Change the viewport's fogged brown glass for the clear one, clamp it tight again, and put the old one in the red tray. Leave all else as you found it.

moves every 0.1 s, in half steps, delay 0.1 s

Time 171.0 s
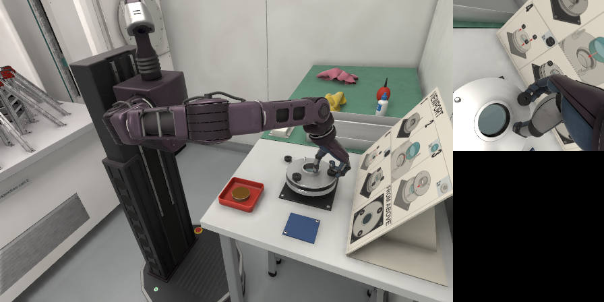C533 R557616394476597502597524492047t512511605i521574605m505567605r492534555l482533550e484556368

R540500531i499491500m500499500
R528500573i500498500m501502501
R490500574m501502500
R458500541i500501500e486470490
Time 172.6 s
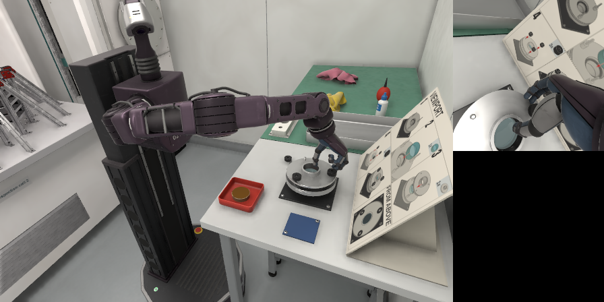C533 R557617405476597502597524492044t512511605i520567605m507570606r492534555l482533550e487555373

R495500443
R488502433m497494500
R500502450m497490499
R528502476i497492500m498493499
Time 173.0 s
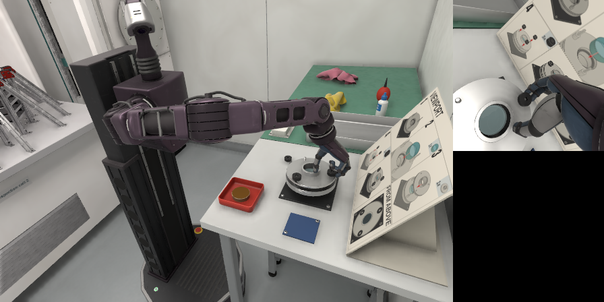C533 R557617395476597502597524492047t512511605i521574605m506568605r492534555l482533550e484556368

R542500530i498491500m499499500
R529500575i500498500m500502500
R490500574
R455498540e488470489
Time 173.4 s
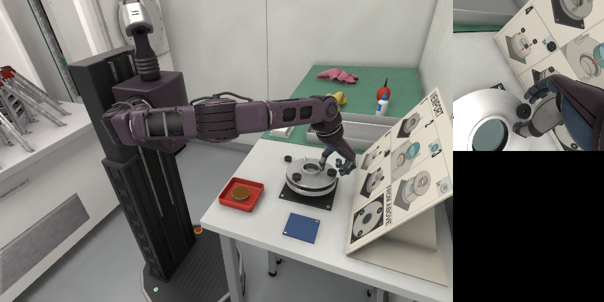C533 R562617404476597501597524492043t512511605i520567605m505567605r492534555l482533550e489557376

R458498492i500501500e477476470
R486498461
R498502443
R488502433m497493500
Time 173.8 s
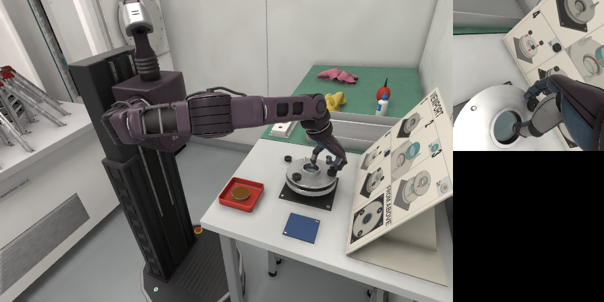C533 R558617401476597502597524492048t512511605i520569605m508575605r492534555l482533550e486555371

R501502451m497490500
R529500475i498492501
R539500497i498491500m500499500
R526500506i500497500m500502500
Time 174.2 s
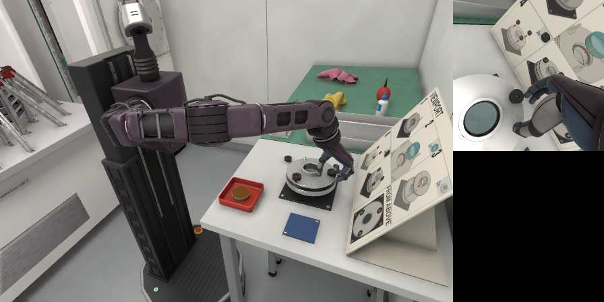C533 R561617394476597502597524492043t512511605i520567606m505566605r492534555l482533550e487558372

Ri500500499
Ri500501500
Ri500501500
R500500517
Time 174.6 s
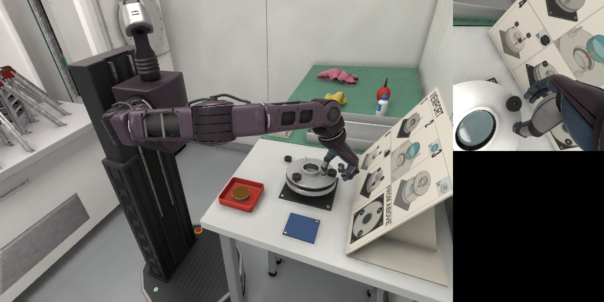C533 R562617394476597502597524492043t512511605i520567605m505568605r492534555l482533550e487558372

R503500554
R493500575
R468500560
R455498519
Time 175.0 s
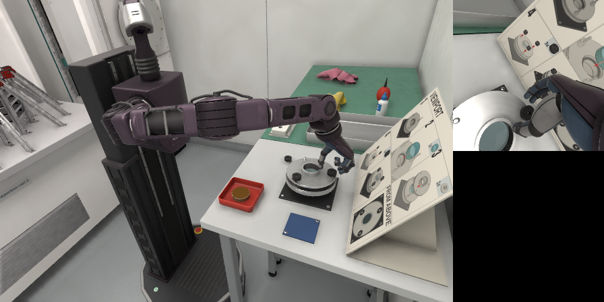C533 R561617405476597501597524492043t512511605i520567605m505568605r492534555l482533550e489556376

R472498476
R493498451
R492502435m498495500
R491502441m497491499
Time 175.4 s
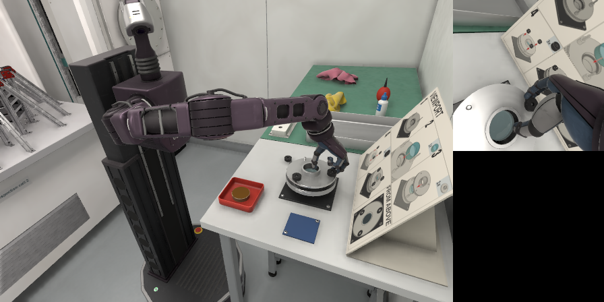C533 R558617399476597502597524493049t512511605i522571605m506575606r492534555l482533550e485556370

R514502459m498490499
R535502484499500498500t500503500i496495501m500500499
R533502506500492493500t501510499i499496500m500499500r500500499l500500499
R516502516500486486500t501518497i499494500m500496499r500500497l501500498
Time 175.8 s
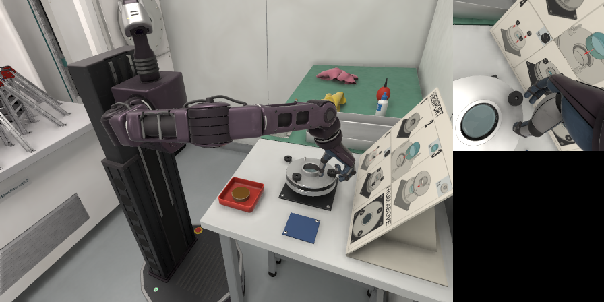C533 R562617394478597502597522494042t513514605i520570606m505568605r492534555l482533550e487558371

R501502516501478480500t500499500i500496500m500498501r500500501l501500500e487494480
R496502515501474477500i500498500r500500501l500500501e482496474
R495502518501474477500m500501501
R495504518501476480500
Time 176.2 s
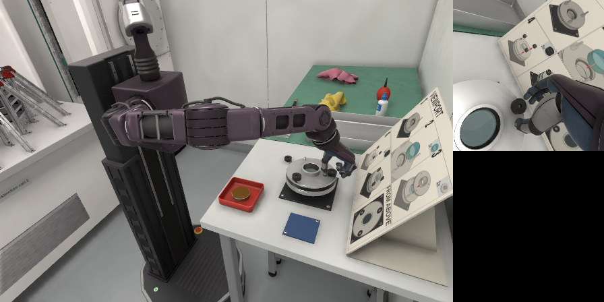C533 R562618397491600500599509509038t513515605i519566605m505566606r492534555l482533550e484558367

R496504515500480483500
R497502509501486487500
hold
hold
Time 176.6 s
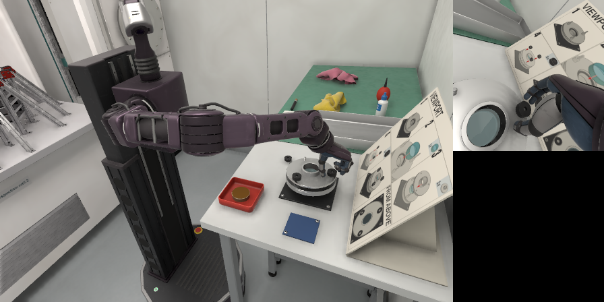C533 R562618399500600500598500519039t513513605i519566605m505565606r492534555l482533550e482559364

hold
Rt500511500i500490500m500490500
Rt500513500i500488500m500487500
Rt500509500i500491500m500491500
Rt500506498i500497499m500497498
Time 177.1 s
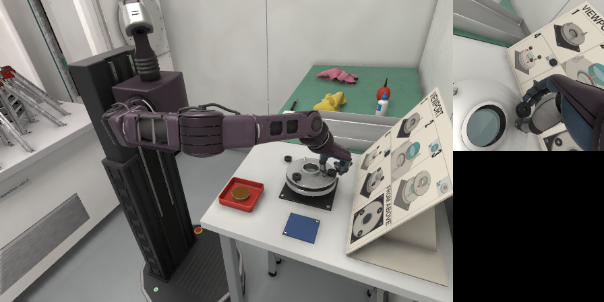C533 R562618399500600500598500519021t513522605i520557606m505556606r492534555l482533550e482559363

Rt501513496i500495498m500496497r500500498l501500498
Rt502520493i499491497m500492496
Rt502520493r500500497
Ri499490497l501500498
Rr500500498
Rm500493497r500500498l500500498
Ri498490497r500500498l500500498
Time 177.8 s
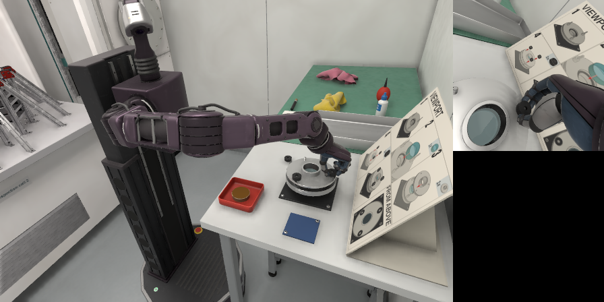C533 R562619398500600500598500519017t513525604i520556605m505554604r492534551l482533546e482559363

Rr500500498
hold
Rr500500498l500501498
R501498504499512498500
R501498504499528498500
R501498504500538500500
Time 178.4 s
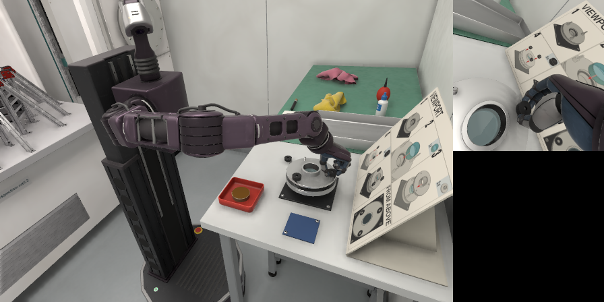C533 R562619399500600500599500514017t512525604i520555605m505554604r492534549l482534544e482558364

R501498502500542500500t504519493r500501499l500501499
R501498502500544500500
R501498502499544498500t507519494
R501498502500544500500
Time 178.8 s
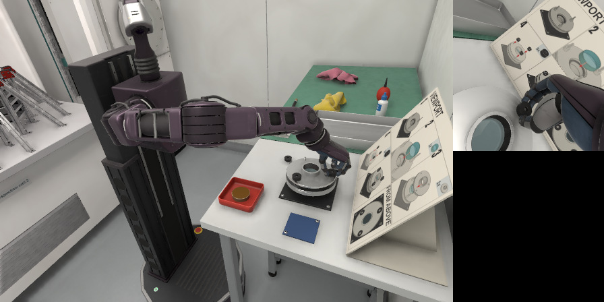C533 R562619399500600500599500487016t509525604i520554605m506554604r492534548l482535543e484555368

R501498502500542500500t509520494r500501499
R501498502500536500500
R501498502499526498500t510520493m499492497
R501498502499518498500
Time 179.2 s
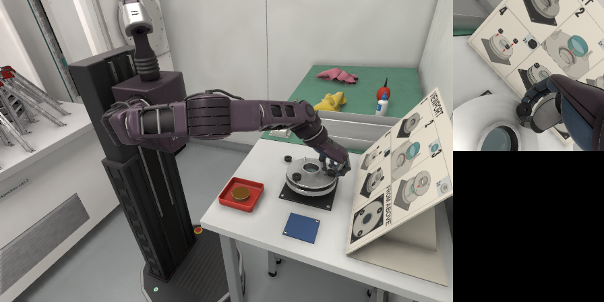C533 R562619399500600500593500464016t508525604i520554605m506554604r492535547l482535543e486554372

R501498502498516501500t512521493r499501500
R499500503500500500500
hold
Rt513521492
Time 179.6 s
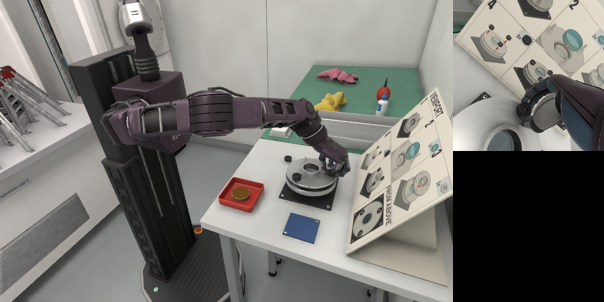C533 R562619399500600500591500459016t508525604i520554605m505554604r491536547l482535543e486554372

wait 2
Rt511518494i498493498m500493498
Rt505507498i499497499m500497499
Rt500499500i500501500m500501500
Rt500497500i500503500m500503500
Rt501496500i500505500m500505500
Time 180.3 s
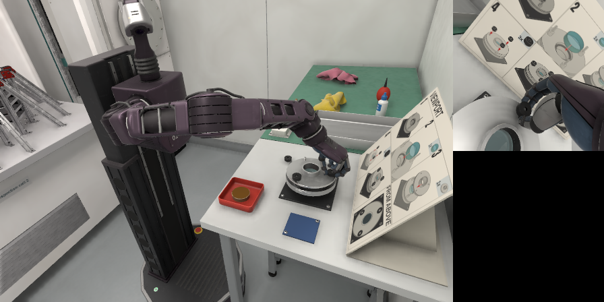C533 R562619399501600500592500460019t508523604i520555605m505555604r491536547l482535543e486554372

Rt503492500i500508500m500508500r500498502l500500502
Rt504492500i500505500m500505500r501497503l500499502
Rt503495501m500503501r500499505l500498505
R498496501t502497501i500502501m500503501r500500503l500499503
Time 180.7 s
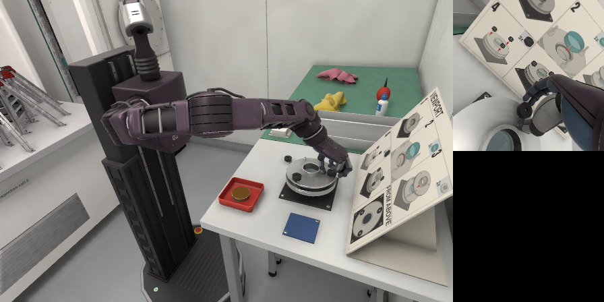C533 R562619399500600500592500460034t511516604i520562605m505562604r492534549l482534544e486554372

R496476508500496500500r500500502
R492452517500492500500t501498500r500500502l501500501
R479452543500482500500t501498500i500501500l501500501
R462474572498470501500r500500502
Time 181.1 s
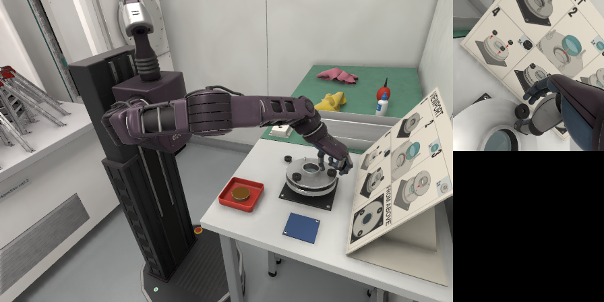C533 R561613401501600500593500463037t512514605i520564606m505564605r492534553l482533547e485550372

R454494592500462500500r500500502l500500501
R451500599500460500500l500500501
R451500599500460500500l500500501
R451500599500458500500r500500501l500500501
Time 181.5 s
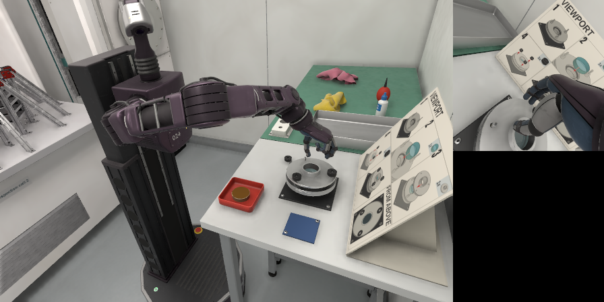C533 R553612417501600500599499486038t513513605i520565606m505564605r492534555l482533549e485548373

R451500599501458502500t500501500
R451502596501460502500
R456518588501464502500
R463540574500468500500e519516528
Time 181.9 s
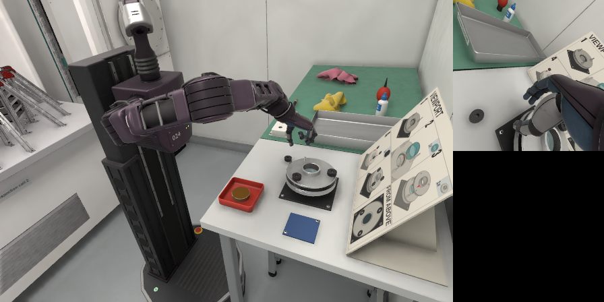C533 R544612435500600500599500513038t513514605i520565606m505564605r492534555l482533549e487548378

R473558550500478500500
R487562523
R496544505
R500520500
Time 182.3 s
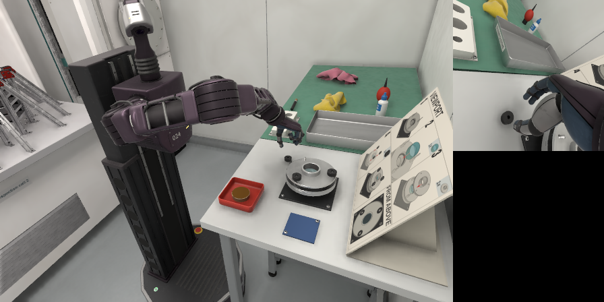C533 R540623444500600500597500526038t513514605i520565606m505564605r492534555l482533549e490553381

hold
hold
R498526501
R496550501
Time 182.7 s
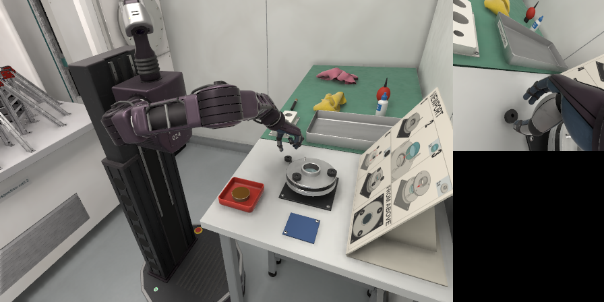C533 R540625443500600500597500525038t513514605i520565606m505564605r492534555l482533549e491554381

R497562502
R498552501
R498530501
R498512501500500500500
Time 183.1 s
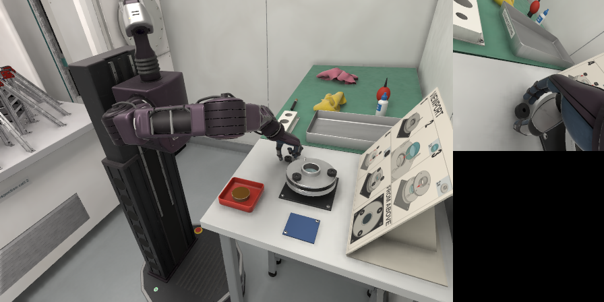C533 R539635443500600500597500525038t513514605i520565606m505564605r492534555l482533549e492562381

hold
Rt500506500i500493500m500494500
Rt500503500i500497500m500497500
Rt500508499i499496499m500496499r500500499
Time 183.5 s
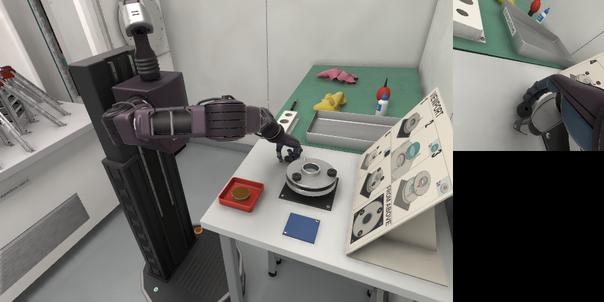C533 R539635443500600500597500525031t513517605i520561606m505561605r492534555l482533549e492562381

Rt500505500i500494500m500495500r500500501
Ri500495500r500500501
Rt500503500i500496500m500496500r500500501
Rt500501500m500499500
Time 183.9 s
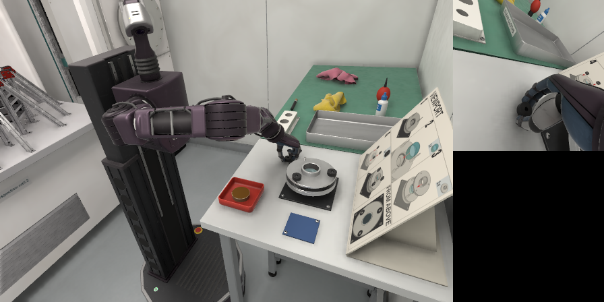C533 R539635443500600500597500525021t513522605i520556605m505556605r492534556l482533550e492562381

Rt500507498i499496499m500497499r500500498
Rt501512497i499494499m500495498l501500498
Rr500500497
Rt501512497i500493498m500494498
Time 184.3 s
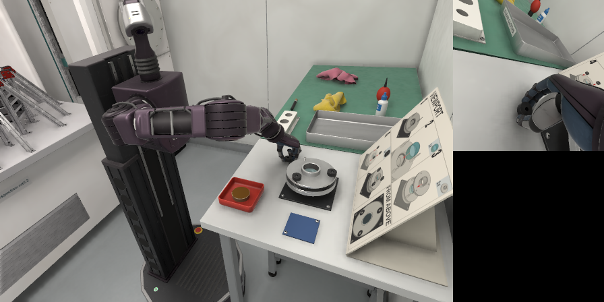C533 R539635443500600500597500525019t513524604i520555606m505556605r492534554l482533548e492562381

Rm499493498r500500498l501500498
Rt501513497i499493498r500500498
Rt501513496r500500498l500500498
Rt501514496r500500498l500500498
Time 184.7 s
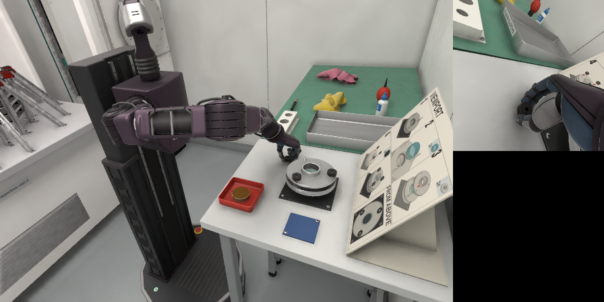C533 R539635443500600500597500525018t513524604i520554605m505555605r492534552l483533546e492562381

Ri499493498r500500498
Rr500500498l500500498
Rt501514495i499492498m500493497r500500498l500501498
R498490501t501515495r500501498
R498474501m500492497
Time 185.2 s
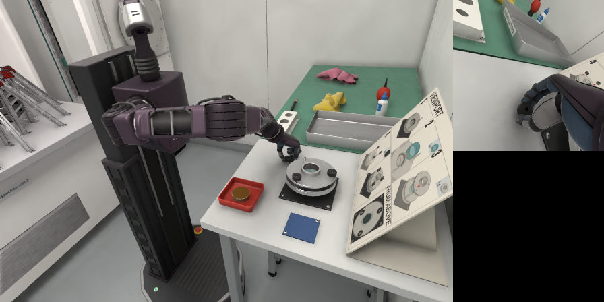C533 R539635443500600500597500525018t513524604i520554605m505555605r492533549l482534544e492562381

R500450500l500501499
R501428502t501516495r500501499
R502412496i499491497
R505406482
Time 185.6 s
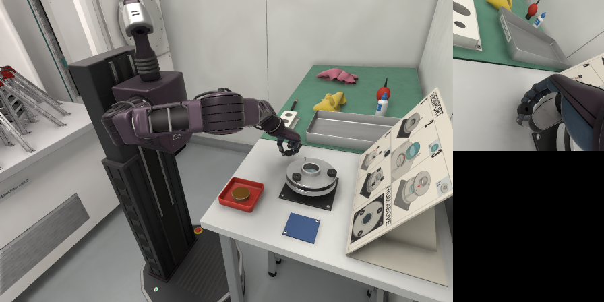C533 R540625443500600500597500525017t513524604i520554605m505555605r492535548l482535543e490553380

R515420458t501517495r499501499
R526446432
R533474413
R533490410
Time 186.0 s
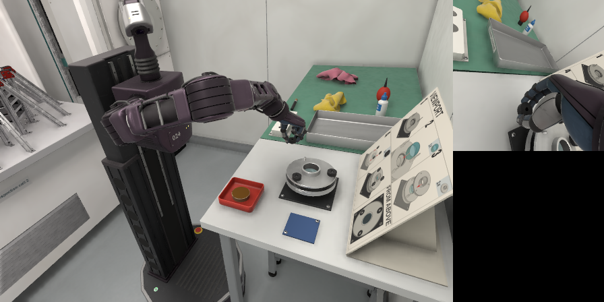C533 R543611434500600500597500525017t513524604i520554605m505555605r491536547l482535542e484547373

R529504425
R518518452
R509522477
hold
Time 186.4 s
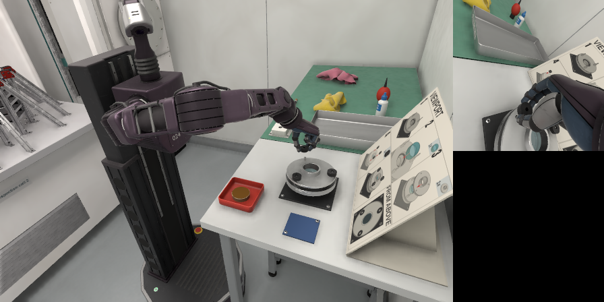C533 R548613421500600500597500526017t513524604i520554605m505555605r491536547l482535542e481550367

R500504500
hold
hold
R498502504
hold
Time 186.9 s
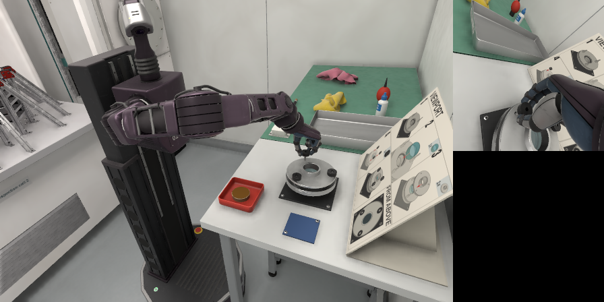C533 R548614420500600500597500525017t513524604i520554605m505555605r491536547l482535542e481551367

R498504504
R498506504e502498503
R499508503e502498503
R499506503
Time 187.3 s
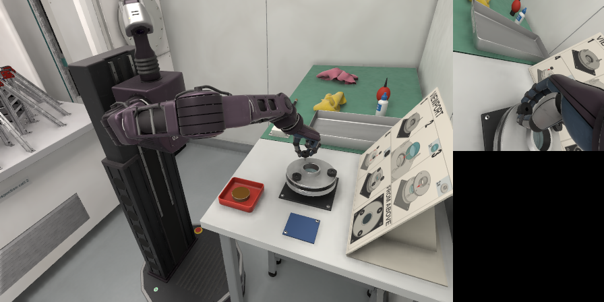C533 R548616420500600500597500525017t513524604i520554605m505555605r491536547l482535542e482551367

R499508503
R498508501
R498508501
R499506503
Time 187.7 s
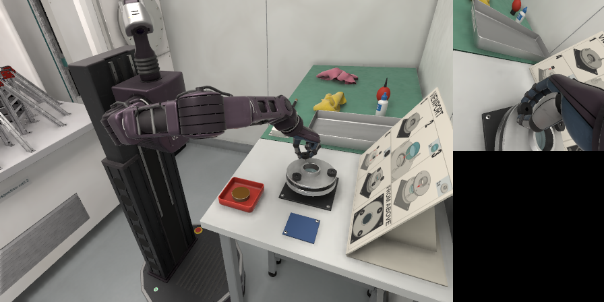C533 R548617420500600500597500525017t513524604i520554605m505555605r491536547l482535542e482551367

hold
hold
R498502504498542501500t502518493i498491497m500491496
R498502504498580501500t502516495i499492498m500492497
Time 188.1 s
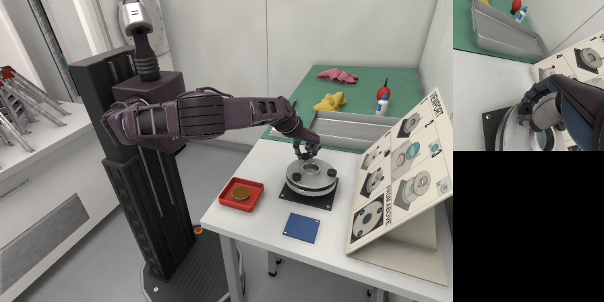C533 R548617420500600500598500519017t512525604i520554605m505555605r491536547l482535542e483551368

R499500503499576498500t501506499i499497499m500497499
R499500503499540498500t500498500i500501500m500501500
Rt501497500i500503500m500503500
Rt501495500i500505500m500504500
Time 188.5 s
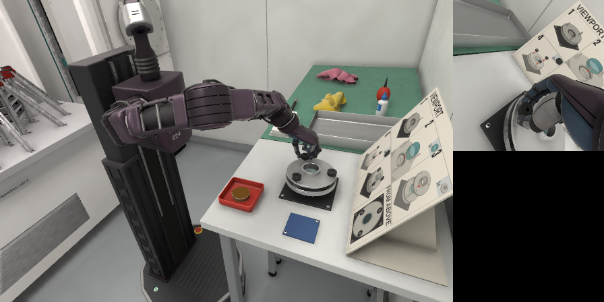C533 R548618420500600500599500485021t512523604i520556605m505557605r491536547l482535542e486550373

R498500501t501493500i500506500m500506500r500498502l500500502
Rt500495500i500505500m500503500r500499505l500499502
Rl501498505
Rt500496500i500505500m500503500r500500503l500499503
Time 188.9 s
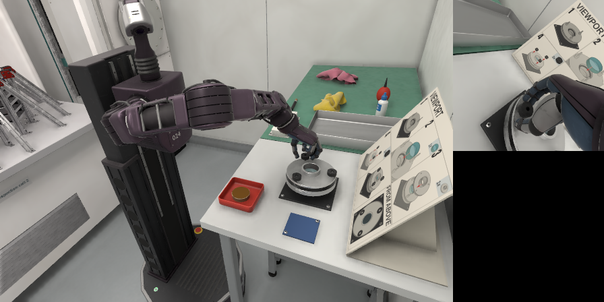C533 R548618420500600499599500485032t512517604i520561605m505562605r491534551l482534545e486550373

R499498503501496504500t500494500i500506500m500506500r500500502
R501496504501490512500r500500502l500500501
R502494506501486519500l500500501
R502494506500482522500r500500502
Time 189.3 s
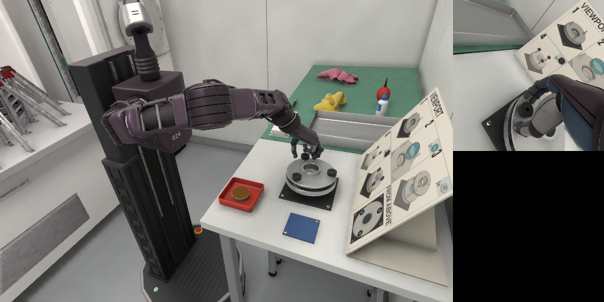C533 R548617421491600500599508492043t512511604i520567605m505568605r491534553l481533547e486550374

R503492508501480523500l500500501
R501492509503482522500r500500502l501500501
R500494507501484519500l501500501
R500496507500488514500l501500501
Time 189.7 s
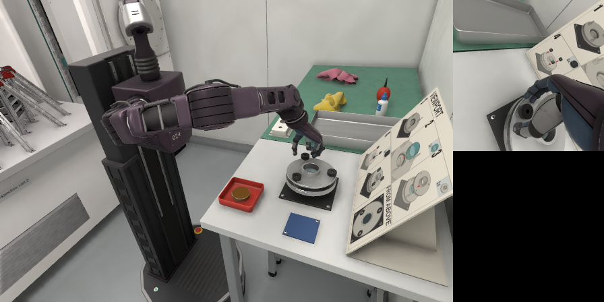C533 R548616422479598499598521502044t512511604i520567605m505568605r491534555l482533548e487551375

R501498516l500500501
R498498526
R475498524r500499500
R455498509500500500500
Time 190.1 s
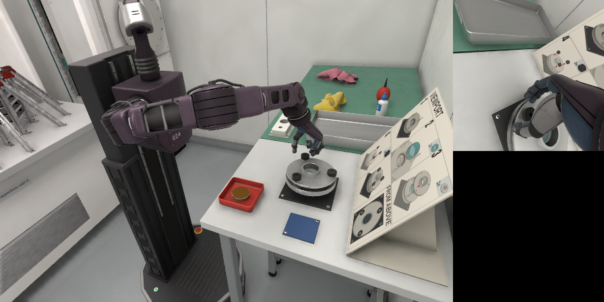C533 R547616425476597498597524505044t512511604i520567605m505568605r491534555l482533549e488552377

R466498482
R493500461
R502502443m499496500
R497502435m497492499
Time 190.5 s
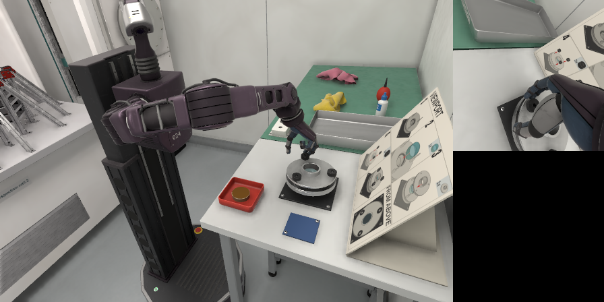C533 R544615421476597499597524506048t512511604i521569605m507575606r491533555l482533549e485551372

R510502454m498490499
R533502488i497491500
R534502540i498491500m500500501e531504549
R514502578i499498500m500502501
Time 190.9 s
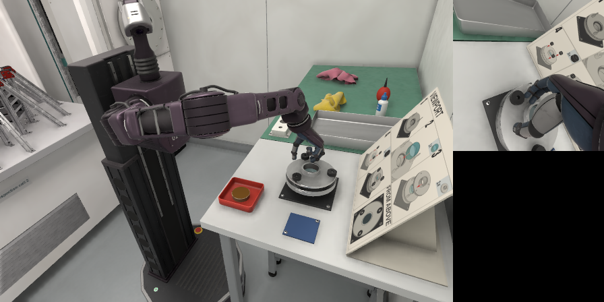C533 R548616417476597499597524505042t512511604i520567605m505565605r491533555l482533549e486553373

R477500569
R451498531i501502500m500501500
R463498484
R494498458
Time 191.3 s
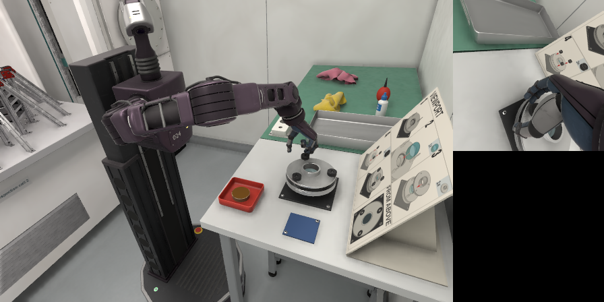C533 R542616425476597499597524506045t512511604i520567605m506570606r491533555l482533549e486549375

R504500442
R498502433m497493499
R509502453i499499500m497490499
R534502486i497491500
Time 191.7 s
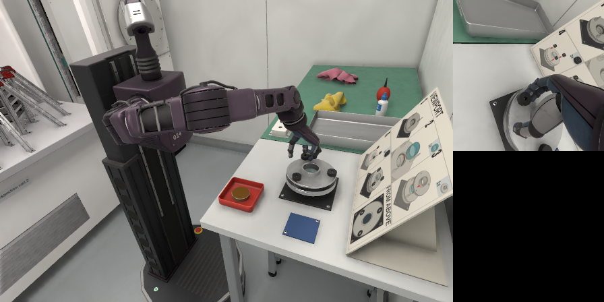C533 R544616415476597499597524505047t512511604i521574605m505567605r491533555l482533549e483551369

R535500541i498490500m500499500
R514502578i499497500m500501500
R476500567i500500501m500502500
R453498530i500502500
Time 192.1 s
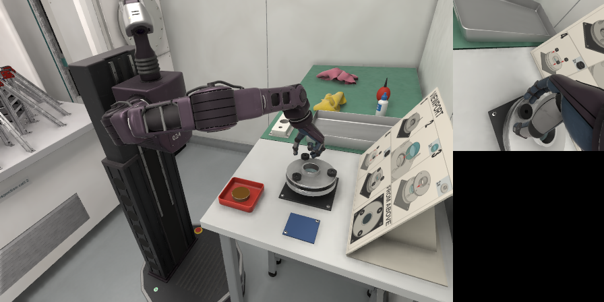C533 R547616425475597498597525505043t512511604i519566605m505567605r491533555l482533549e488552377

R464498486
R492500460
R504500442m499497500e480498467
R497502435m497493500
